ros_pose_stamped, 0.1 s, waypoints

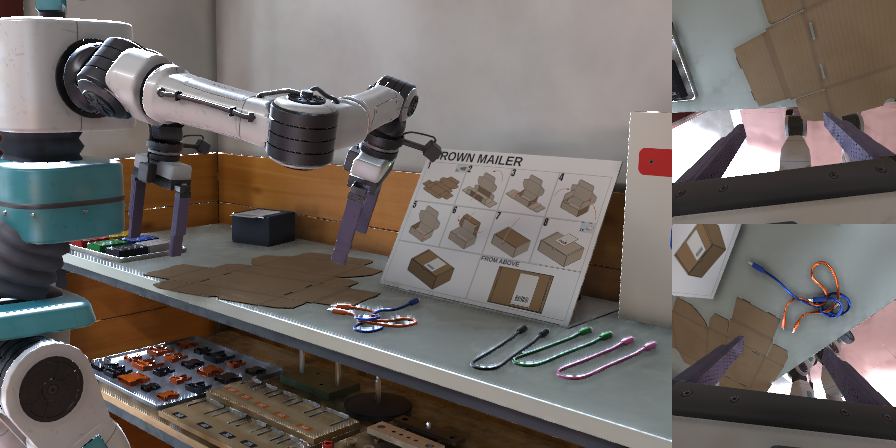R 427 -331 132, 1 38 -93, -85 -49 -21, 128. L 318 117 83, -7 14 -99, 5 -99 -14, 128. Base. Camera -577 -1350 393, 68 72 -16, 72 -69 0
right_pose: {position: {x: 0.4273, y: -0.3313, z: 0.1315}, orientation: {x: -0.859, y: 0.475, z: 0.087, w: 0.171}}
right_gripper: {position: 0.1280}
left_pose: {position: {x: 0.3181, y: 0.1168, z: 0.0834}, orientation: {x: -0.997, y: -0.029, z: 0.035, w: 0.070}}
left_gripper: {position: 0.1280}
base: {forward: 0.0000, left: 0.0000, turn_left: 0.000}

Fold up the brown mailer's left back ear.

right_pose: {position: {x: 0.4545, y: -0.2882, z: 0.1115}, orientation: {x: -0.842, y: 0.511, z: 0.097, w: 0.147}}
left_pose: {position: {x: 0.3183, y: 0.1170, z: 0.0831}, orientation: {x: -0.996, y: -0.030, z: 0.037, w: 0.069}}
